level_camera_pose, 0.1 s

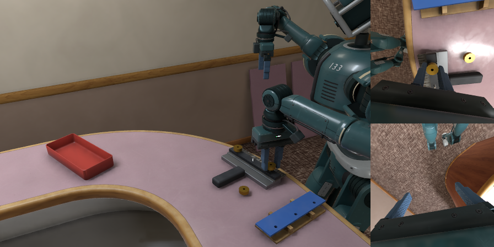R 295 413 1250, 0 100 0, -5 0 -100, 110. L 222 537 776, -1 100 0, -97 -1 -24, 28. Base. Camera 590, -2 45 89, 100 5 0
R574603562500600500495500400110 L555634444499600500403499476028 B500500500

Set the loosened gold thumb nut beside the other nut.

L555631444499600500403499477023
